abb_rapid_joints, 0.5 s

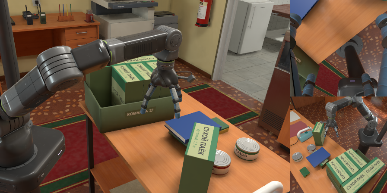R joints 18 46 77 74 134 -92 3, 512 223 275, 3 -2 -100, -67 -75 0, 150, tips 0 -86 146, 86 0 146, 0 86 146, -86 0 146. Camera 618 -671 796, -17 86 -48, 97 22 6
MoveAbsJ [18.1,45.9,77.2,73.8,133.5,-92.3,3.2], vmax, fine, tool0;
g_MoveTo 150.1;
Set_thumb [0.0,-86.3,146.3];
Set_index [85.9,0.4,146.4];
Set_middle [0.0,85.9,146.2];
Set_ring [-86.3,-0.1,146.3];

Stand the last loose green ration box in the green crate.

MoveAbsJ [18.8,54.0,78.9,61.5,122.8,-96.0,-48.1], vmax, fine, tool0;
g_MoveTo 149.6;
Set_thumb [0.0,-86.2,146.4];
Set_index [85.2,0.4,146.5];
Set_middle [-0.2,85.1,146.4];
Set_ring [-85.4,0.0,146.5];
